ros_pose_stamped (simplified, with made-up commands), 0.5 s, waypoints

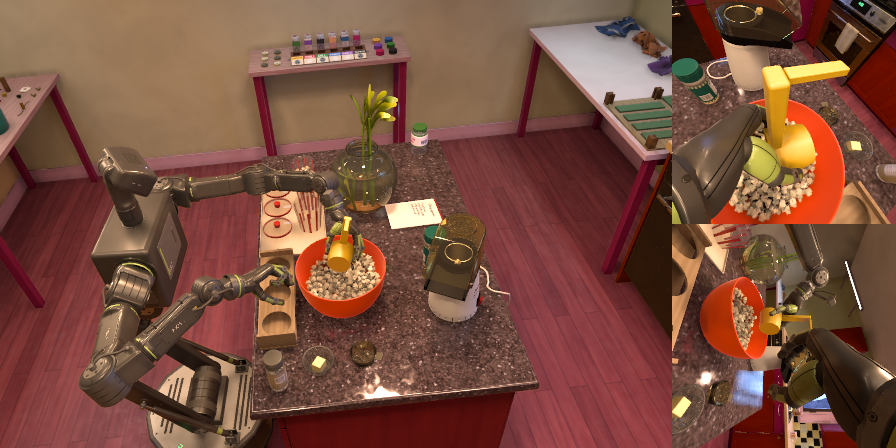R 472 -237 1197, 71 -7 -70, 34 91 25, 42, tips 15 19 124, 24 75 125, 6 76 125, -10 40 66, -21 39 59. L 626 -42 1132, -34 -55 -76, -94 17 30, 68, tips 16 -7 125, 21 -89 126, 4 -90 126, -13 -91 121, -28 -85 109. Base. Camera 671 -1177 2267, -3 75 -66, 100 -2 -7
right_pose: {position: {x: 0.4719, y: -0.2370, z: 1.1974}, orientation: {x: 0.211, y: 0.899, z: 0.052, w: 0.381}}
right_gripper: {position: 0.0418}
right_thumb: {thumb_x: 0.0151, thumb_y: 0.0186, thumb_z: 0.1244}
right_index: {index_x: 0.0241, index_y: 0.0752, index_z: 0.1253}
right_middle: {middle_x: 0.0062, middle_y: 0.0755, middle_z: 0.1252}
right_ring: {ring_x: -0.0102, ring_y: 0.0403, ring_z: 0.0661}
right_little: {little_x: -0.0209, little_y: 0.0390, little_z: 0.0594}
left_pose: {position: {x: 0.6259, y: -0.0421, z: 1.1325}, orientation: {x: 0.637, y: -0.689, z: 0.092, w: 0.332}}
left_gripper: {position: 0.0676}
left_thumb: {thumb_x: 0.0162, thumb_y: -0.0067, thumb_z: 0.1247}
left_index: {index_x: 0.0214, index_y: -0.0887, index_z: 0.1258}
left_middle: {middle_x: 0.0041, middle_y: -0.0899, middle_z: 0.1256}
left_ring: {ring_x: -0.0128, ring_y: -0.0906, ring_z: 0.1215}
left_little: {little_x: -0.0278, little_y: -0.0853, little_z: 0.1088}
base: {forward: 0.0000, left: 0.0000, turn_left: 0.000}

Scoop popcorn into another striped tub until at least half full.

right_pose: {position: {x: 0.4717, y: -0.2358, z: 1.1978}, orientation: {x: 0.212, y: 0.898, z: 0.050, w: 0.383}}
right_gripper: {position: 0.0422}
right_thumb: {thumb_x: 0.0152, thumb_y: 0.0180, thumb_z: 0.1244}
right_index: {index_x: 0.0241, index_y: 0.0750, index_z: 0.1253}
right_ring: {ring_x: -0.0104, ring_y: 0.0404, ring_z: 0.0657}
right_little: {little_x: -0.0212, little_y: 0.0390, little_z: 0.0596}
left_pose: {position: {x: 0.6433, y: -0.0838, z: 1.1286}, orientation: {x: 0.650, y: -0.683, z: 0.080, w: 0.324}}
left_gripper: {position: 0.0534}
left_thumb: {thumb_x: 0.0168, thumb_y: -0.0376, thumb_z: 0.1207}
left_index: {index_x: 0.0209, index_y: -0.0719, index_z: 0.1254}
left_middle: {middle_x: 0.0043, middle_y: -0.0801, middle_z: 0.1246}
left_ring: {ring_x: -0.0125, ring_y: -0.0855, ring_z: 0.1217}
left_little: {little_x: -0.0279, little_y: -0.0853, little_z: 0.1088}
base: {forward: 0.0002, left: 0.0006, turn_left: 0.000}
